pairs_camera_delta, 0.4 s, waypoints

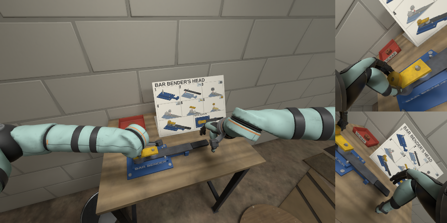R 157 114 497, 0 79 61, -26 -59 76, 71, tips 13 -2 105, 18 81 106, 4 81 105. L -125 163 531, 1 79 61, 43 55 -72, 38, tips 13 -14 105, 18 -64 106, 3 -64 106. Base. Camera 548, 0 -79 -61

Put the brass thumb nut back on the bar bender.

R: position x=-1 y=+0 z=-1 thumb thumb_x=+0 thumb_y=+1 thumb_z=+0 index index_x=+0 index_y=+0 index_z=+0 middle middle_x=+0 middle_y=+1 middle_z=+0 | L: position x=-1 y=+0 z=-1 rotation rx=+0.2 ry=+28.0 rz=+22.4 grip=-19 thumb thumb_x=+3 thumb_y=-38 thumb_z=-14 index index_x=-1 index_y=+26 index_z=-8 middle middle_x=+1 middle_y=+13 middle_z=-4 | base forward=+1 left=+0 turn_left=+0.0
